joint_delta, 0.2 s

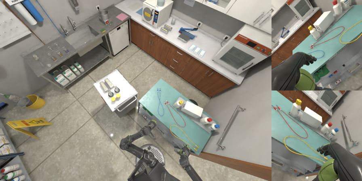R joints 151 8 -101 99 -67 79 -93, 355 59 255, 0 0 -100, 100 0 0, 96, tips 15 -12 123, 21 106 124, 4 106 125, -13 107 122, -28 104 102. L joints 53 119 -14 114 117 -82 15, 285 427 246, 0 0 -100, -100 0 0, 96, tips 15 12 123, 21 -106 124, 4 -106 125, -13 -107 122, -28 -104 102. Torso joints 293. Base. Camera 68 482 1513, 27 30 -91, 75 -66 1

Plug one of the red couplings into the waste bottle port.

R503500502502502502502500 L507502496502502499499500 B540535551
